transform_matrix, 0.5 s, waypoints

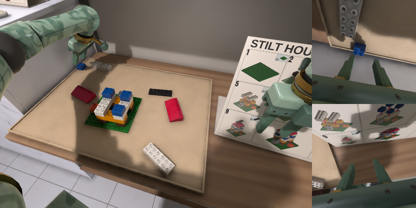R 497 -126 131, 0 0 -100, 23 -97 0, 43. L 575 619 72, -10 51 -86, -98 -18 1, 43. Base. Head 27 48. Camera 195 36 442, 59 30 -74, 45 -89 0
right matrix: 0.974 0.228 -0.004 0.497 0.228 -0.974 -0.005 -0.126 -0.005 0.004 -1.000 0.131; gripper: 0.043
left matrix: 0.154 -0.983 -0.099 0.575 -0.841 -0.183 0.509 0.619 -0.518 0.005 -0.855 0.072; gripper: 0.043
base: 0.000 0.000 0.000
head: 0.471 0.839

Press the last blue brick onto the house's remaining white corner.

right matrix: 0.974 0.228 -0.004 0.497 0.228 -0.974 -0.004 -0.126 -0.005 0.003 -1.000 0.131
left matrix: 0.141 -0.985 -0.095 0.586 -0.808 -0.170 0.564 0.642 -0.572 -0.003 -0.820 0.061
head: 0.470 0.839
